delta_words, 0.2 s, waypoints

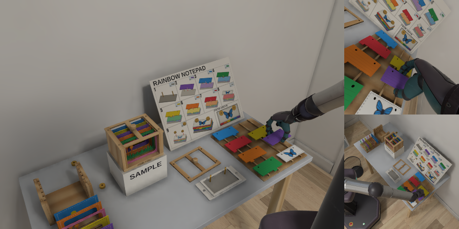R 422 758 925, 0 100 0, -57 0 82, 47, tips 15 15 125, 24 77 126, 6 77 125, -10 41 61, -21 40 55. Base. Camera 811, -1 57 82, 100 1 0

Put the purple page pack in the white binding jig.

R left 24 up 26 near 13 close 14t500505499i500497500m500498499r500499500l500500500
